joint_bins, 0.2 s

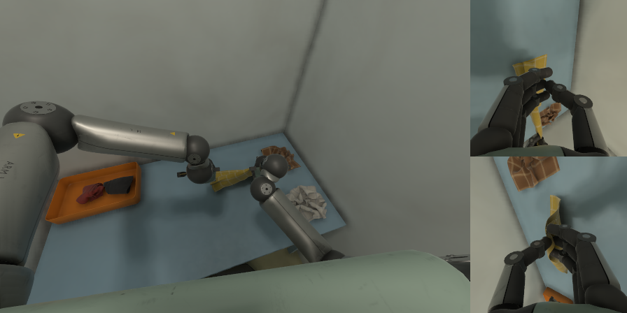R joints 7 10 -33 116 71 -84 143, 537 -160 968, 55 2 -84, -84 1 -55, 0, tips 0 -4 142, 23 6 145, 0 13 147, -23 6 145. L joints 89 18 -114 111 -67 -43 0, 541 57 983, 55 -1 -83, 83 -1 55, 0, tips 0 3 142, 23 -3 144, 0 -10 147, -23 -3 145. Torso joints 869. Base. Head -7 52. Camera 130 -9 1589, 61 -7 -79, -12 -99 0

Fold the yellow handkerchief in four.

119 133 123 146 127 143 132 0 128 128 128 128 128 128 128 128 128 128 128 128 135 119 122 143 109 109 163 0 128 128 128 128 128 128 128 128 128 128 128 128 128 128 128 128 128 128
